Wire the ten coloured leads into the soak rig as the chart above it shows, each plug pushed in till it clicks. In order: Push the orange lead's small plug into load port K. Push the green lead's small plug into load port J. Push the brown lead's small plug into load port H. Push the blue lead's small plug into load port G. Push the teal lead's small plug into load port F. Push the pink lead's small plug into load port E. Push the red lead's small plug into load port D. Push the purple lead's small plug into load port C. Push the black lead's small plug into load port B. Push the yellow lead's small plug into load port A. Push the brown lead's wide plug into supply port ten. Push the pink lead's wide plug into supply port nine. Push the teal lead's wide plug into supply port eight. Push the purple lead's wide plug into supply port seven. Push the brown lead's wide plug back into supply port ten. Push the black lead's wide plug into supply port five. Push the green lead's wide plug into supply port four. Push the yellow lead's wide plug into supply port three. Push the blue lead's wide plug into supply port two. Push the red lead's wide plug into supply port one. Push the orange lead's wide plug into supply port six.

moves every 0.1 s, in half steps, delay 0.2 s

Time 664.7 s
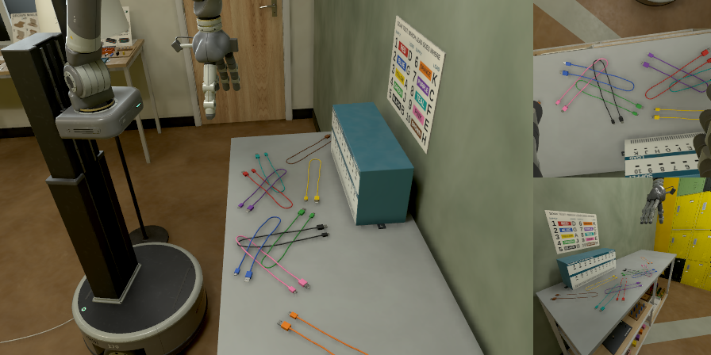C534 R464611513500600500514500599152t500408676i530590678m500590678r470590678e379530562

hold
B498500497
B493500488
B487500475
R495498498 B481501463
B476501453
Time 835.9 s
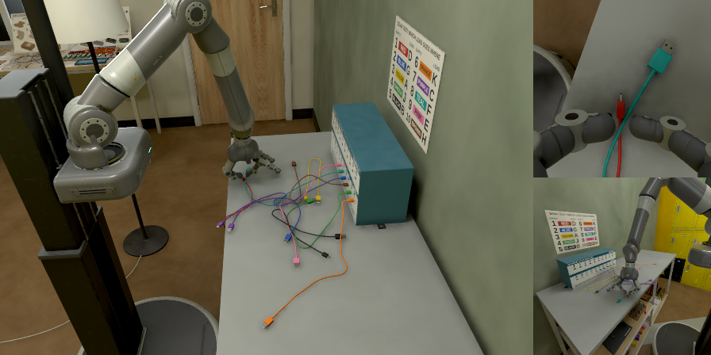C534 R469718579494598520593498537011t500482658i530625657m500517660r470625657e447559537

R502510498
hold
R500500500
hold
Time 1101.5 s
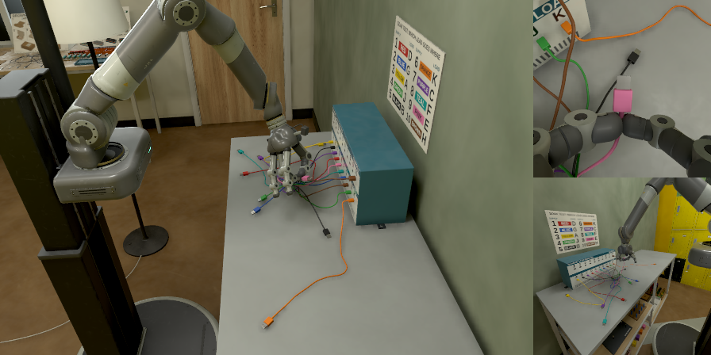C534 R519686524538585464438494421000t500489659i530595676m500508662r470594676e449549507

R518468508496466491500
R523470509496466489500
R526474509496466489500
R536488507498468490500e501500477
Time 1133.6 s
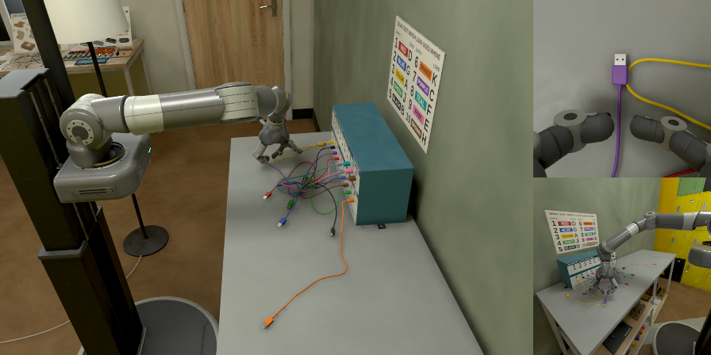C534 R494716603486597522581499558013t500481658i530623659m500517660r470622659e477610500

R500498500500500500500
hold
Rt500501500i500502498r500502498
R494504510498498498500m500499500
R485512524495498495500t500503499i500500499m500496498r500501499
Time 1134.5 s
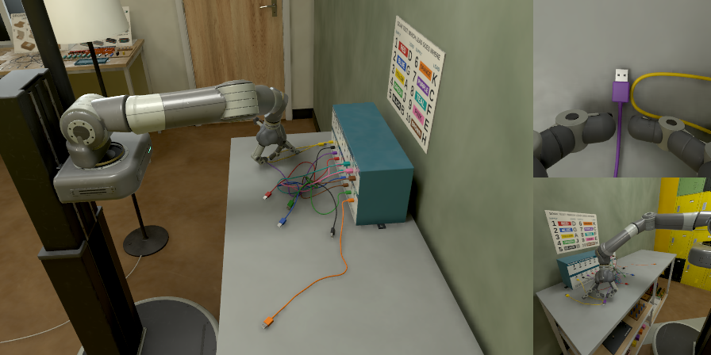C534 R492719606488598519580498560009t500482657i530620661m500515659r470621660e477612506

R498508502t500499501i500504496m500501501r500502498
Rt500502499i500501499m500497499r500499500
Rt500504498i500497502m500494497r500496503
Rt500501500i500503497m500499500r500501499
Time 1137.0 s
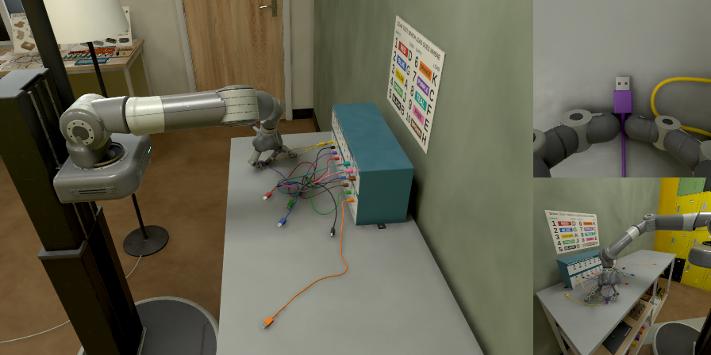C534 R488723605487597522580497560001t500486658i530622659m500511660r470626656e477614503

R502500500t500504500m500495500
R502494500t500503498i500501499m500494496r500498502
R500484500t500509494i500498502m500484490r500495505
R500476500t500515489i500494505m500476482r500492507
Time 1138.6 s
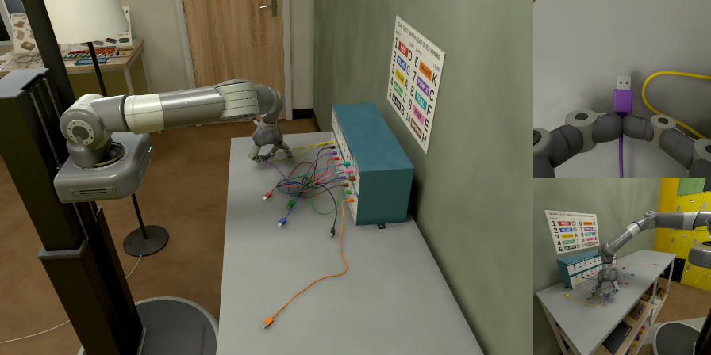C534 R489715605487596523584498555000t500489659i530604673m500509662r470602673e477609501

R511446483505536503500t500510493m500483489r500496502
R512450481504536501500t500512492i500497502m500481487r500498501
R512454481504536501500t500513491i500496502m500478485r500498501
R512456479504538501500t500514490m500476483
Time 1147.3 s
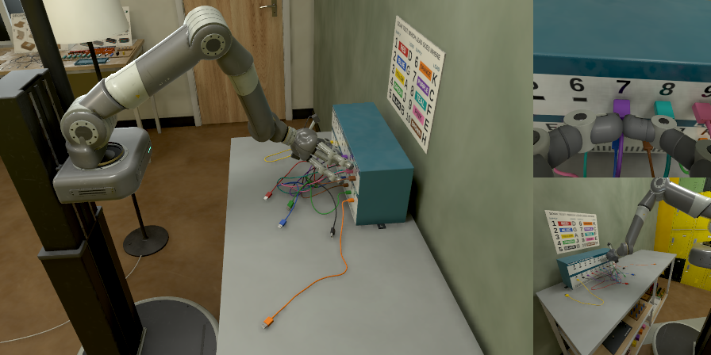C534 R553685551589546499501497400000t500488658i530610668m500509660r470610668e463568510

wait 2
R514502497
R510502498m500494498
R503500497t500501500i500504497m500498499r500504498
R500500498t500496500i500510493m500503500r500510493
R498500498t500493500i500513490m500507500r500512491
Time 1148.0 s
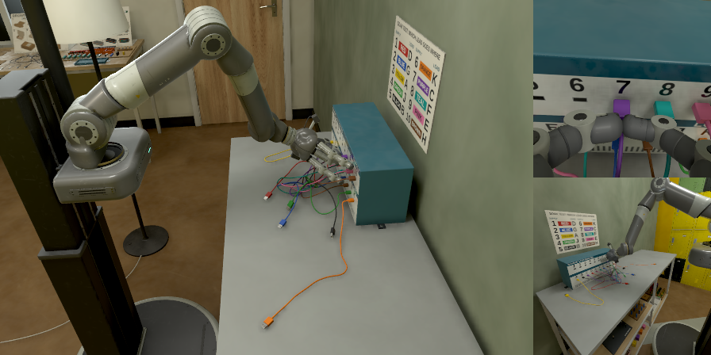C534 R553685551589545499501497400000t500488658i530610668m500509660r470610668e463568510

R492500500500502502500t500493500i500510492m500508500r500510492
R477500499501502512500m500508500
R462498496499500523500i500503497m500507500r500503497
R456494495499502535500m500504500
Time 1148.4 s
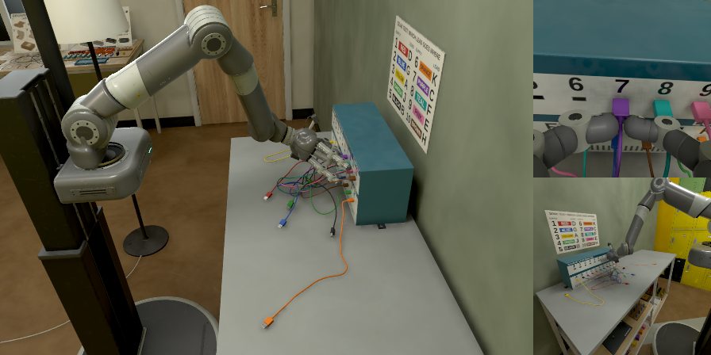C534 R553685551589546499500497400006t500483658i530622659m500513660r470622659e463568511

R454492498501504541500m500500501r500503497
R462484502502504538500i500503497m500498500r500505495
R473478500501504533500r500506495
R479474498502506530500r500507494
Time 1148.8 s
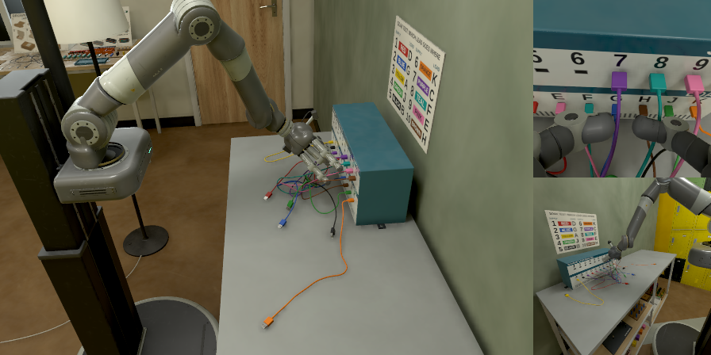C534 R544685550576565498501496400015t500481658i530622659m500519660r470621660e455557510

R476452495507512525500r500507494
R472424486514520519500r500508493
R468422466521528510500r500509492
R465438444522536497500r500513488
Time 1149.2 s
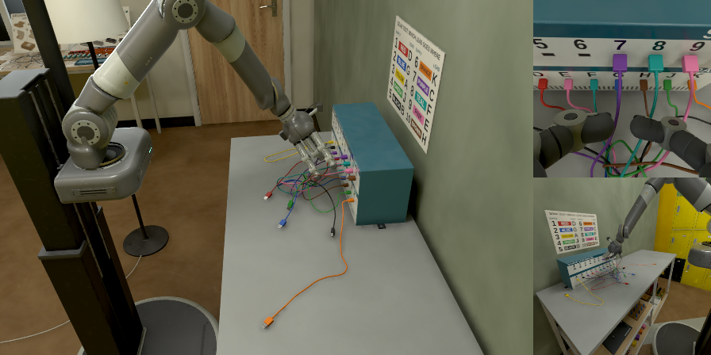C534 R539678550560580499498500400013t500481658i530622659m500517660r470621660e446548510

R470454439518538488500r500508492
R480472443515534486500r500502498e459472490
R484482444515532486500r500497503e474482473
R481482441515532483500r500496504e481486467
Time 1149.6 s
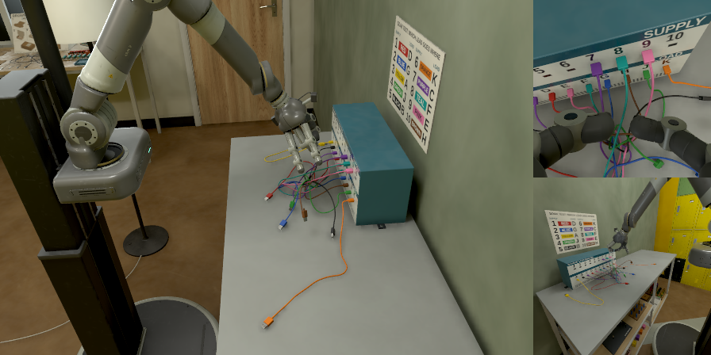C534 R532664540561579500477518404013t500481658i530622659m500517660r470629653e433536506

R479482439514532481500r500496504
R479484439514534479500
R478486437514538479500
R479490431510540481500
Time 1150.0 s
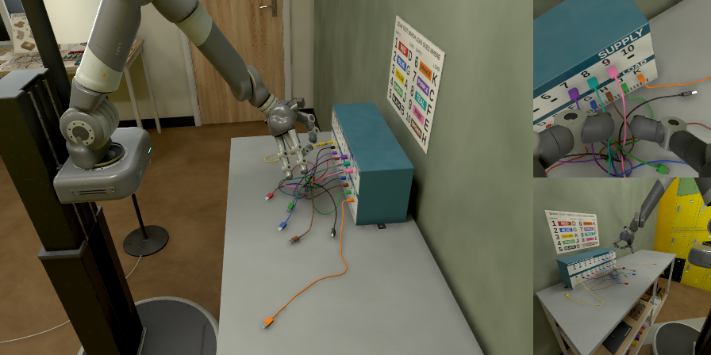C534 R528659527570571494459533415013t500481658i530622659m500517660r470626656e427533500

R476494427509542484500
R476500425507544484500
R477504423505544487500
R477510421502544491500
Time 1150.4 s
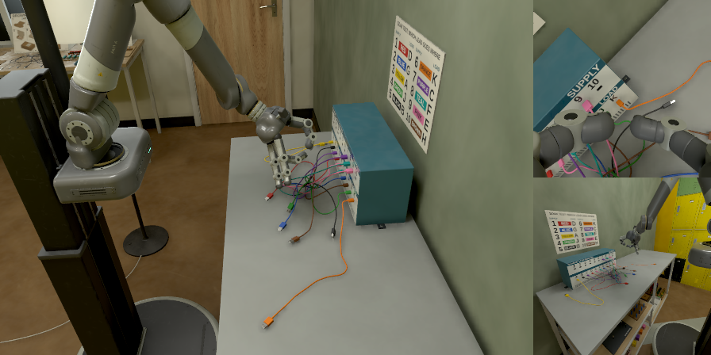C534 R523657511576562478442548434013t500481658i530622659m500517660r470625657e425531498

R476516417501546496500
R476522415503548497500
R475526413504546499500e533518491
R474534409503546505500e535522484
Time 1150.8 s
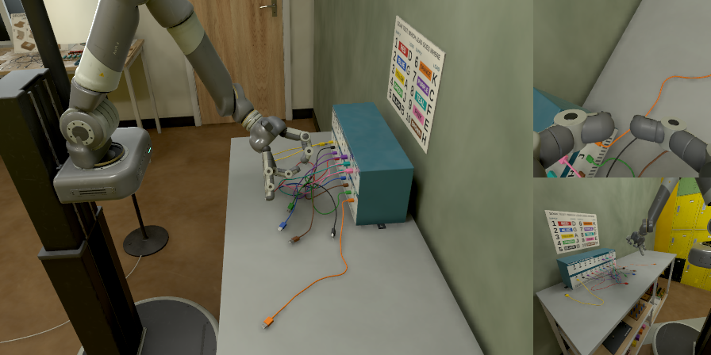C534 R518658493569557456428554458013t500481658i530622659m500517660r470625657e428533499

R476540409506546509500
R477546411509542512500
R477552411512538516500
R479556412516536519500
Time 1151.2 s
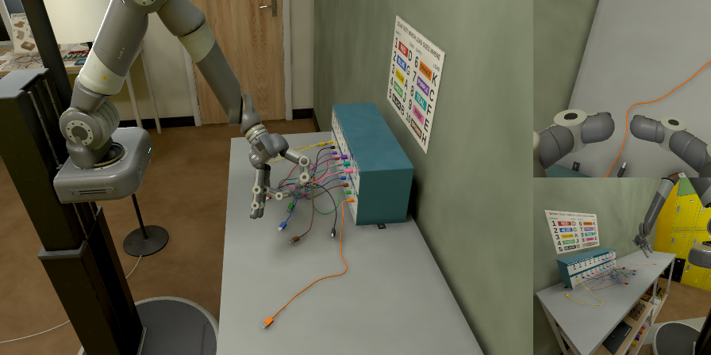C534 R512666473549561437417554487013t500481658i530622659m500517660r470625657e434537496

R479560414521532520500e528530441
R480564418525530521500e525532427
R481568422529528520500e522538420
R484570428532526518500e518544412
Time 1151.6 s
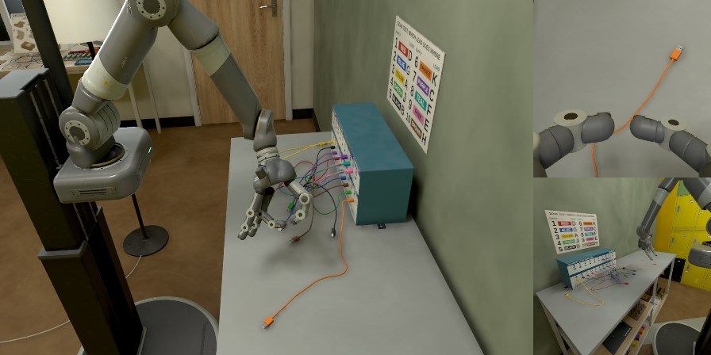C534 R506678453521573435411541517013t500481658i530622659m500517660r470625657e441543486

R483570430532526516500e514550405
R484572436534524513500
R487574441533524511500
R490570453528522508500
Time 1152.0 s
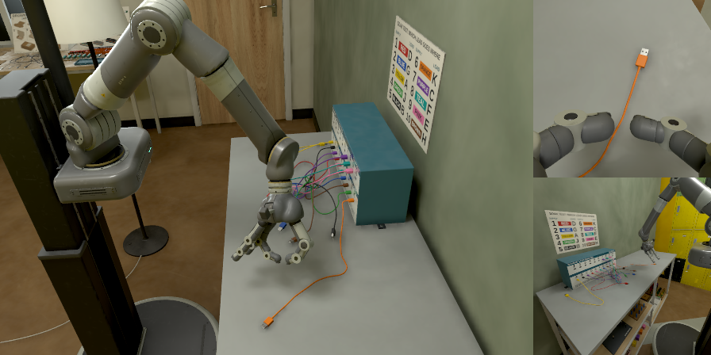C534 R502694437497588452413521544013t500481658i530622659m500517660r470625657e446553467

R490564465524520505500
R495554478519516502500
R497544488515512501500
R499526496
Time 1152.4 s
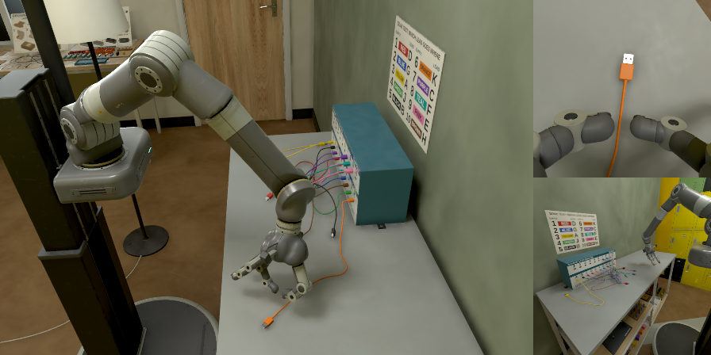C534 R499710427484595474421503561013t500481658i530622659m500517660r470625657e448568449

hold
R500500502500500500500
hold
R500500500
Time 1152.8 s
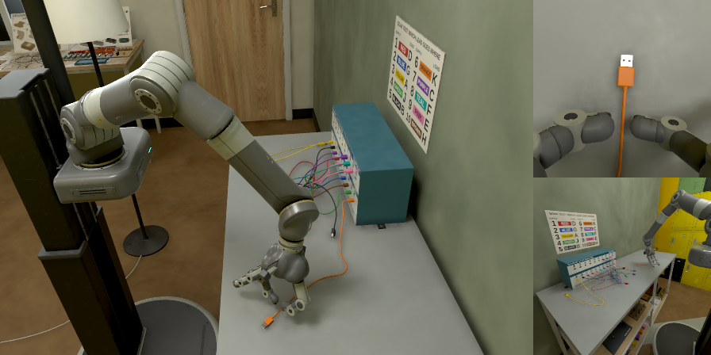C534 R499717426482597482424498565013t500481658i530622659m500517660r470625657e448574444

hold
R498486500
R500470500
R500456500
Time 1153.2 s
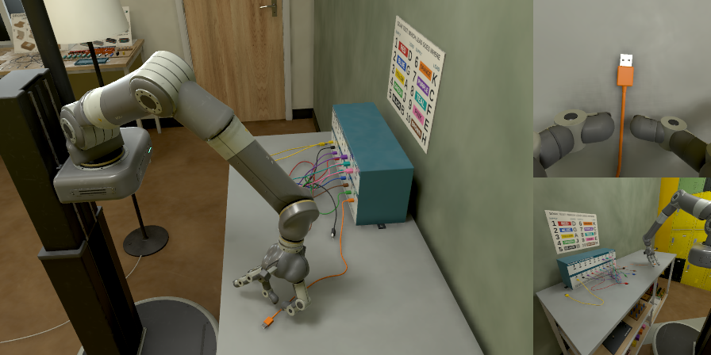C534 R499717426482597482425498566013t500481658i530622659m500517660r470625657e448574444

R500446500
R500436500
R500432500
R500436500
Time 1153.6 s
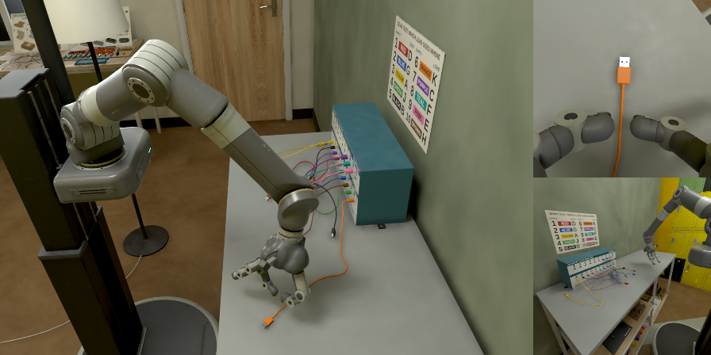C534 R499708426482597482424498566013t500481658i530622659m500517660r470625657e445568445

R500444500e473474498
R500466500e479488490
hold
hold
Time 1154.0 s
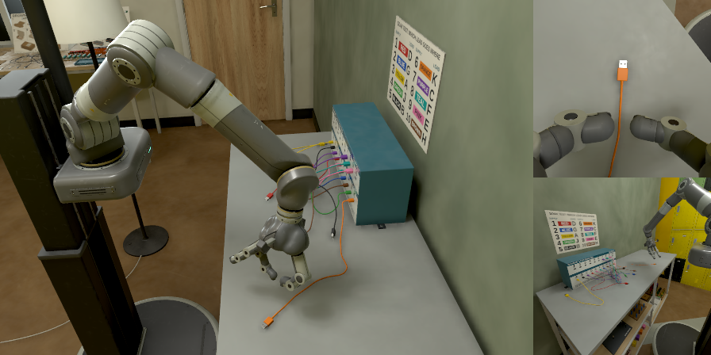C534 R499694426482597482424499565013t500481658i530622659m500517660r470625657e439560446

hold
hold
R503500503
R512502518500502500500
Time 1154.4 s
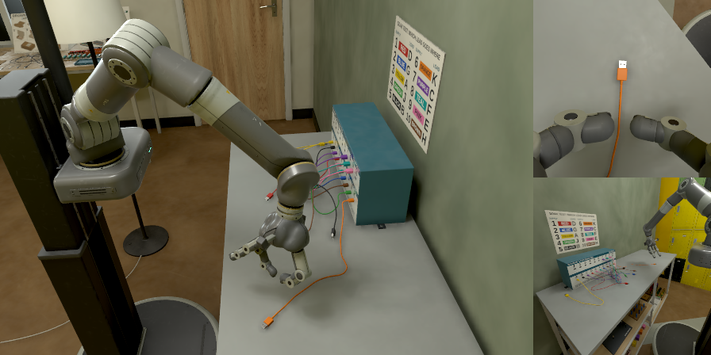C534 R499692426482597482425498566013t500481658i530622659m500517660r470625657e438560446

R523506538500504502500e517514504
R533508558500506502500e526524505
R543510577500508502500e535530511
R546510592501510504500e542536515
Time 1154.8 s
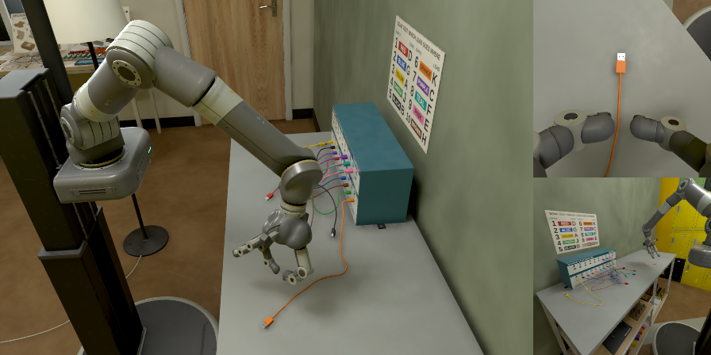C534 R501693430481597482426498567013t500481658i530622659m500517660r470625657e440561446

R547512606499512504500e547542520
R547512615497514505500e551546526
R542510620497514505500e551550530
R536508621499514504500e548550533
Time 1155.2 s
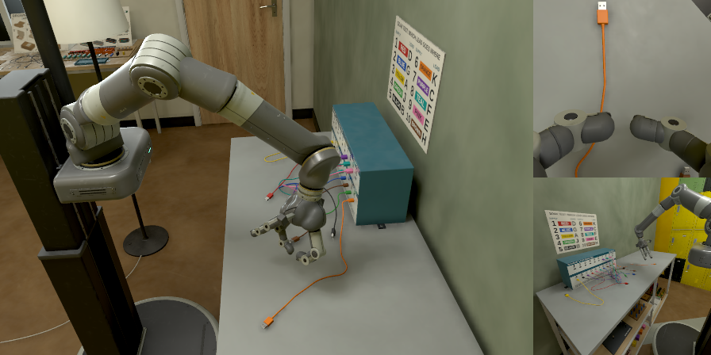C534 R511695450477596484431496572013t500481658i530622659m500517660r470625657e449569450

R529508616497514505500e545548537
R521506606497512505500e540546534
R514506595497510503500e533542532
R509504580497510503500e527536529
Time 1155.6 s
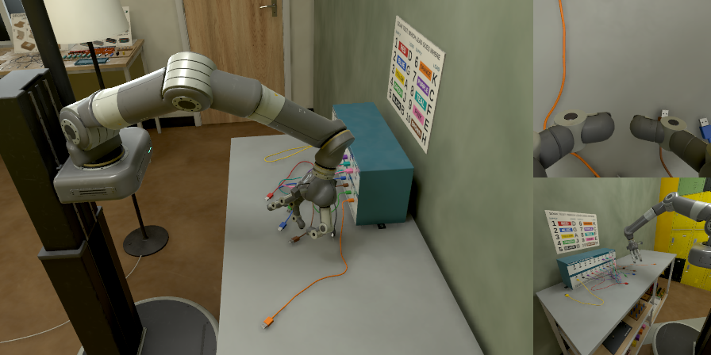C534 R519697476472595484440495580013t500481658i530622659m500517660r470625657e460580457

R507502562498508502500e522530524
R505502542498506502500e514522515
R501502524e508512510
R500500508500502500500e502504502
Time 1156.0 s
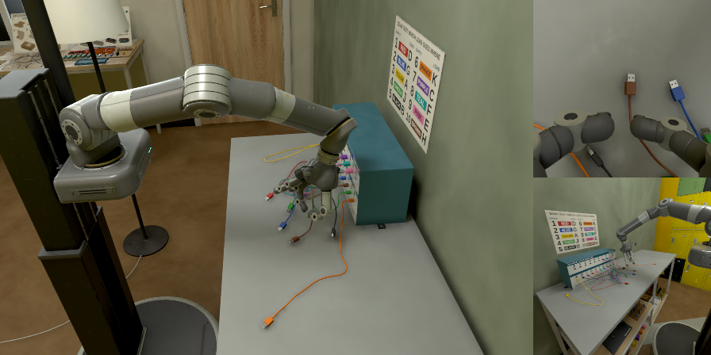C534 R522698494468593484446496584013t500481658i530622659m500517660r470625657e466588464

hold
hold
hold
R500524500
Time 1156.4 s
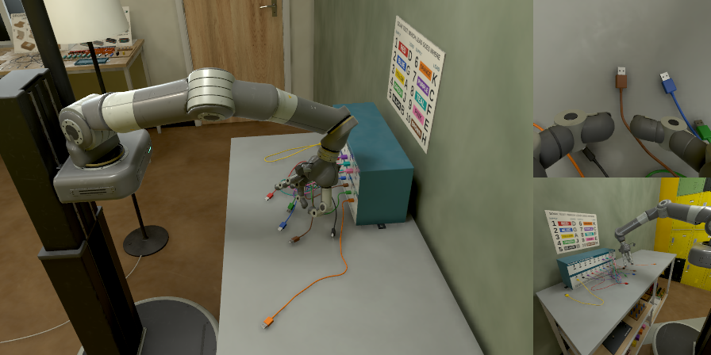C534 R522698497467593484448496585013t500481658i530622659m500517660r470625657e467590465

R500548500
R500562500
R498564502
R498556500e508538498
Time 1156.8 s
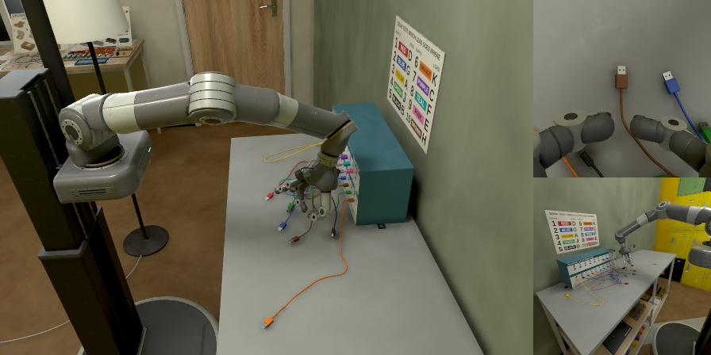C534 R522703498467593484448496585013t500481658i530622659m500517660r470625657e468593465

R500544500
R500526500
R500508500
hold
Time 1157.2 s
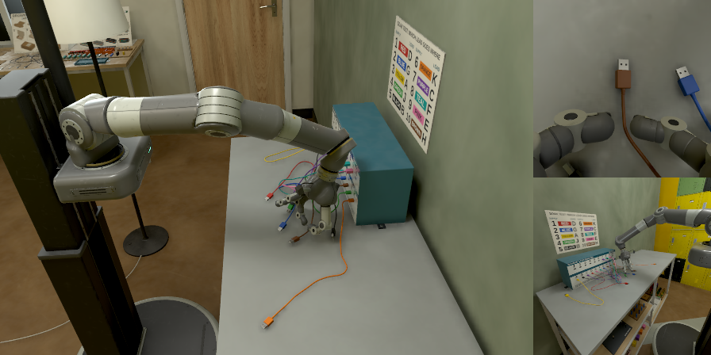C534 R522716498467593484448496585013t500481658i530622659m500517660r470625657e471601466

hold
hold
hold
hold
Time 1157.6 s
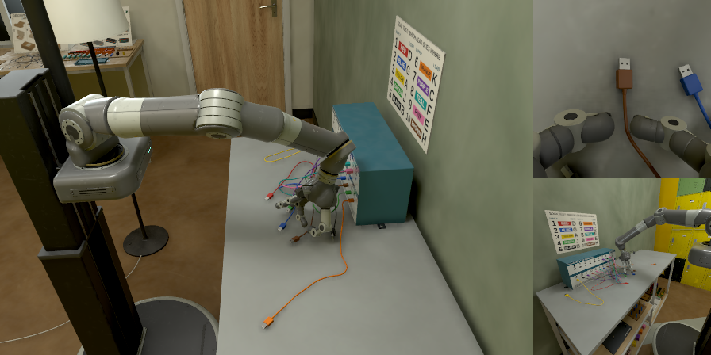C534 R522717498467593484448496585013t500481658i530622659m500517660r470625657e471602466

hold
hold
hold
hold
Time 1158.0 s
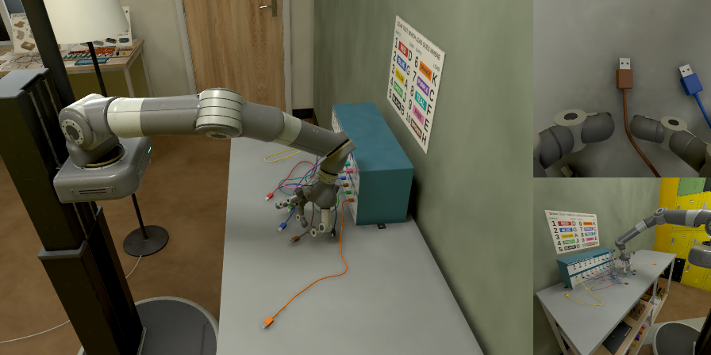C534 R522717498467593484448496585013t500481658i530622659m500517660r470625657e471602466

R489506498503492493500t500502500i500502498m500498500
R481512496506486489500t500502499m500497499
R476512495505484487500t500505497i500499500m500492496r500497503
R478512494505486487500t500509496i500496503m500487493r500493506
R485516497503490493500t500501501i500504496m500500502r500500499
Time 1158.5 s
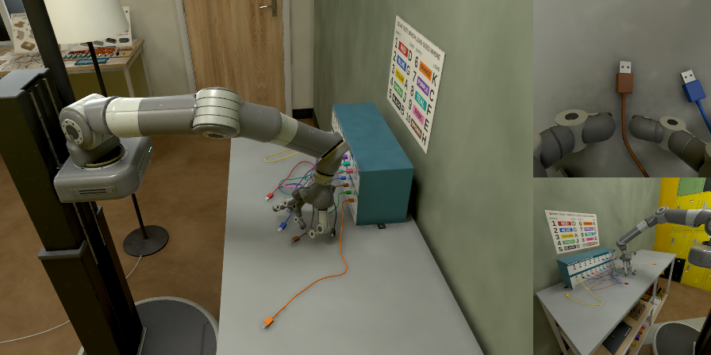C534 R520718497472595485443497582011t500482658i530622660m500516660r470625657e469600463

R491518496t500500501i500506495m500500501r500501499
R497518497t500497502i500506495m500506504r500505496
R498512498i500505496
R498506500i500505496
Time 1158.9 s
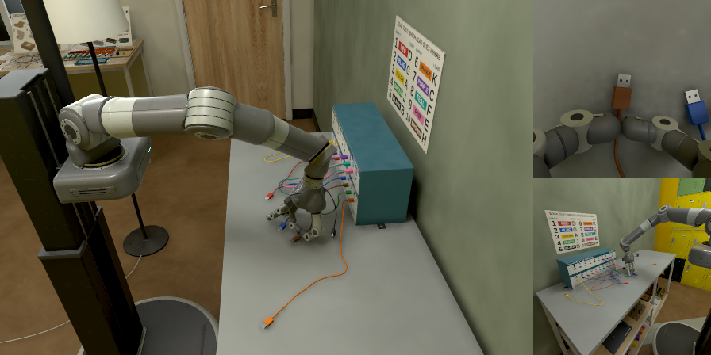C534 R517722496479597485437499578001t500486657i530618663m500510658r470622659e467598458

Rr500499501
Rr500498501
Rt500504501m500496500r500499500
Rm500495500
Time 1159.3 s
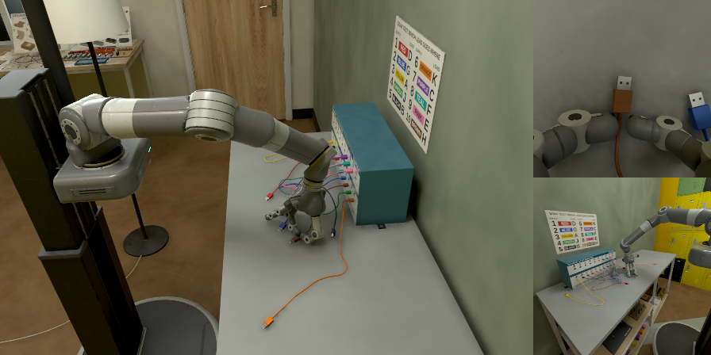C534 R516723496479597485437498578006t500484657i530623659m500514660r470625657e467599458

hold
Rt500504500m500495500r500500501
Rm500495500
Rt500504500m500495500
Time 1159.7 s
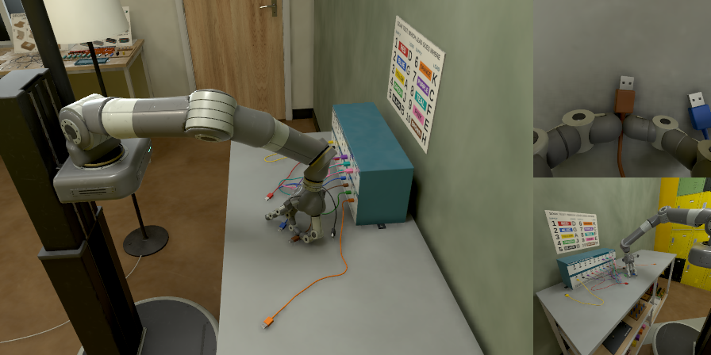C534 R516723496479597485437498578000t500488658i530623659m500510660r470625656e467599458

R500504500500500500500t500502498i500501499m500495497r500498502
Rt500508495i500498501m500486491r500496504
Rt500513491i500495504m500478484r500492507
Rt500514491i500492506m500477484r500490508
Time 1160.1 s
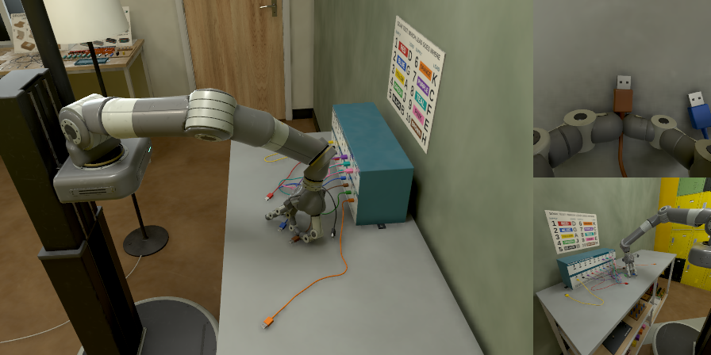C534 R516723496479597485437498578000t500488658i530623659m500509661r470625657e467599458

R500502498t500512493i500495504m500480488
R500496498t500509494m500484490r500491507e497498497
R501490496t500507496m500488493e497496497
R502482498t500505497i500503497m500491495r500492506
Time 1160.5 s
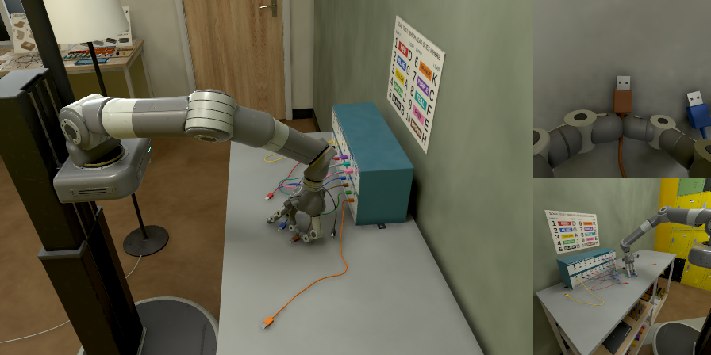C534 R516723497479597486437497577000t500489658i530611668m500508660r470623659e467599458

R500476500t500503498i500504497m500494497r500493505
R498484500i500505496
Ri500506495r500499501
hold
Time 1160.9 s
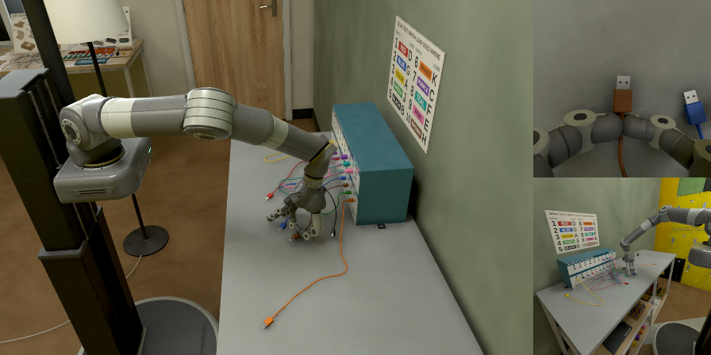C534 R516719496479597485437498578000t500488658i530611668m500509661r470614666e466597457

Rt500504498r500499500
Ri500503497m500493496r500498501
R500490502498496500500t500505497i500503498m500492495r500496502
R501472504490486500500i500502498m500491495r500495503
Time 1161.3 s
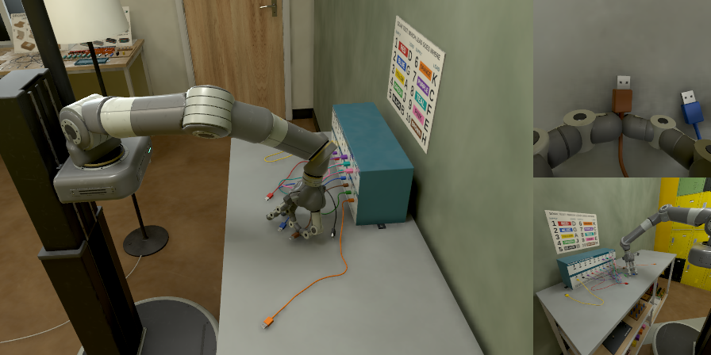C534 R516719496479597485437498578000t500488658i530612667m500509661r470611667e466596457

R501456506484476499500t500506496i500502499m500491494r500494504
R499454506482472500500t500504498m500493496e503464534
R499460506480470500500i500499501m500494497r500501500e503470534
R501464506479470498500i500501499r500504497e504472538
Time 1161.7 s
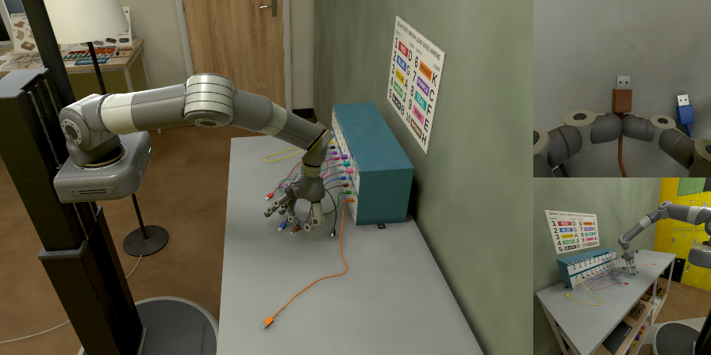C534 R517712497482595474427505569000t500488658i530614666m500508661r470606670e466591461

R502468510479470496500i500503497m500494496r500506496e504474538
R500470510478468494500m500493496
R502472508480470494500t500505497r500502499
R500476508480470492500i500504497m500492495r500498501
